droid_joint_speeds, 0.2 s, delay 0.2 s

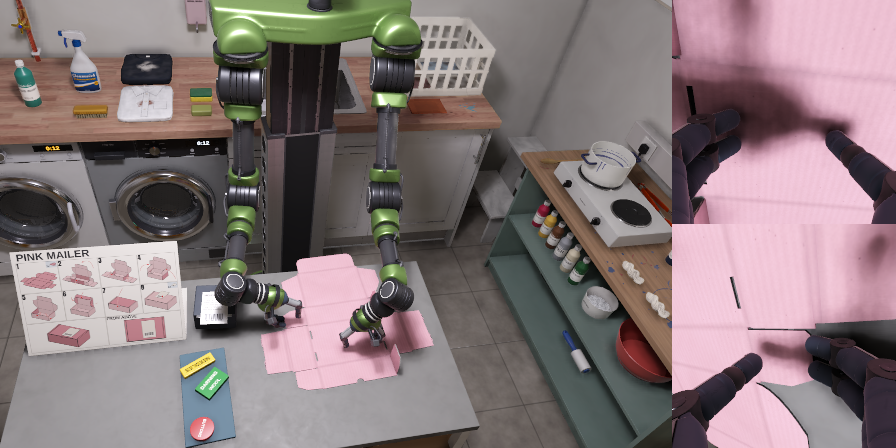R joints 16 2 88 68 -99 86, 476 -162 27, 6 47 -88, -10 -87 -48, 35, tips 0 -26 145, 12 26 147, -12 27 146. L joints -13 28 61 39 -84 99, 600 26 20, -4 1 -100, -4 -100 -1, 69, tips 0 43 146, 12 -43 147, -12 -42 147. Torso joints 709. Base. Camera 1364 -409 1354, -66 27 -70, 28 95 9

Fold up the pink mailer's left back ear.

[-0.08, -0.04, 0.28, 0.04, -0.02, 0.26, 0.81, 0.000, 0.000, 0.000, 0.000, 0.000, 0.000, 0.000, -0.007, 0.000, 0.00, 0.00, 0.00, 0.00, 0.00, 0.00, 0.43, 0.000, 0.000, 0.000, 0.000, 0.000, 0.000, 0.000, 0.000, 0.000, 0.000, 0.000, 0.000, 0.00]
